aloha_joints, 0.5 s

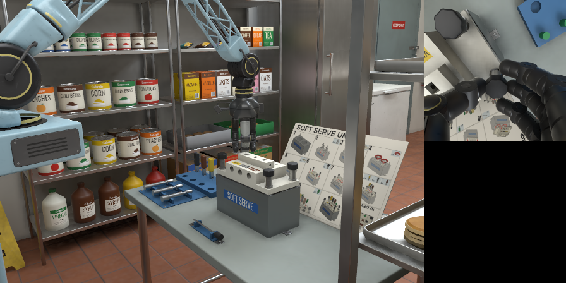R joints 4 46 -5 96 5 39 -54, 763 -95 202, 0 0 -100, 74 68 0, 25, tips 0 -23 175, 30 13 175, 0 25 179, -30 12 175. Torso joints 616. Base. Camera -203 -892 527, 69 68 -23, 70 -72 -3
[0.075, 0.797, -0.083, 1.667, 0.095, 0.684, -0.949, 0.17, 0.000, -0.023, 0.175, 0.030, 0.013, 0.175, 0.000, 0.025, 0.179, -0.030, 0.012, 0.175, 0.616, 0.000, 0.000, 0.000]

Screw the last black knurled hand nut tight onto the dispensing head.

[-0.099, 0.824, -0.326, 1.664, 0.369, 0.716, -0.107, 0.06, 0.000, -0.009, 0.170, 0.030, 0.014, 0.175, 0.000, 0.011, 0.174, -0.030, 0.012, 0.175, 0.616, 0.000, 0.000, 0.000]
